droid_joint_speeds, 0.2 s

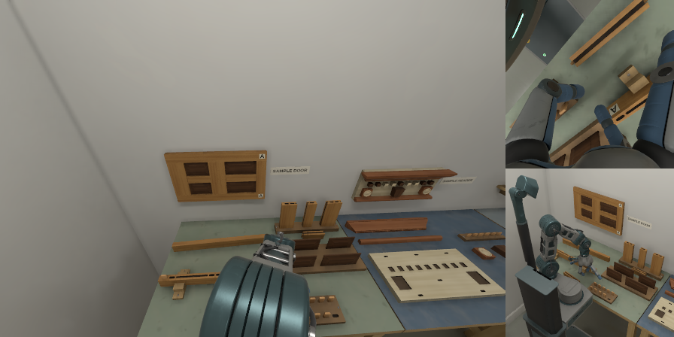R joints -92 113 3 138 -1 37 -20, 305 78 98, 3 0 -100, 100 1 3, 30, tips 0 -24 157, 124 0 138, 0 24 157, -124 0 138. Torso joints 588. Base. Camera 31 159 784, 85 -5 -52, -5 -100 0

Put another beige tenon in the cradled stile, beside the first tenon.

[0.27, 0.64, 0.18, -0.09, 0.00, -0.05, -0.92, 0.81, 0.000, 0.000, 0.000, 0.000, 0.000, 0.000, 0.000, 0.000, 0.000, 0.000, 0.000, 0.000, 0.005, 0.000, 0.000, 0.00]
